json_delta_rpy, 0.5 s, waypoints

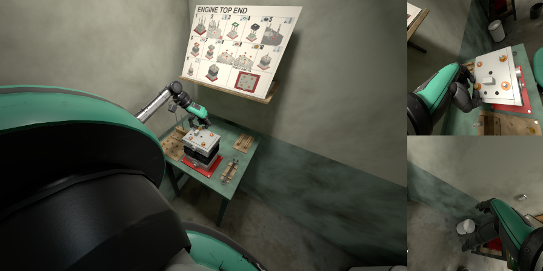R 378 -440 493, 0 0 -100, 100 0 0, 96, tips 15 -12 123, 21 106 124, 4 106 125, -13 107 122, -28 104 102. L 412 411 187, 0 0 -100, -59 80 0, 10, tips 17 -29 106, 18 -65 108, 6 -44 74, -10 -40 66, -22 -40 59. Base. Head 43 45. Camera 64 56 640, 51 48 -71, 68 -73 -1

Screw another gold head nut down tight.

{"right": {"position": {"x": -0.8, "y": 0.0, "z": 0.3}}, "left": {"position": {"x": -3.9, "y": 2.3, "z": 0.9}, "rotation": {"roll": 0.1, "pitch": -0.3, "yaw": 47.2}, "grip": 0.09, "thumb": {"thumb_x": 0.0, "thumb_y": -1.5, "thumb_z": 0.0}, "index": {"index_x": 0.0, "index_y": 1.6, "index_z": 0.0}, "middle": {"middle_x": 0.0, "middle_y": -0.1, "middle_z": 0.1}, "ring": {"ring_x": 0.0, "ring_y": 0.0, "ring_z": 0.1}, "little": {"little_x": 0.4, "little_y": 0.1, "little_z": -0.7}}}
